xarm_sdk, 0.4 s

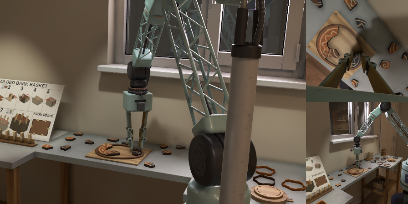R 479 -563 51, 0 0 -100, -79 -61 0, 34. Base. Camera -63 946 586, 29 -93 -21, -95 -31 5
arm.set_servo_cartesian([479.4, -563.3, 50.8, 179.8, 0.1, -52.4])
arm.set_gripper_position(163)
base.move(0.0, 0.0, 0.0)

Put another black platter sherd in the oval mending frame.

arm.set_servo_cartesian([476.5, -562.8, 41.4, 179.7, 0.1, -52.9])
arm.set_gripper_position(142)
base.move(-0.1, 0.0, 0.0)
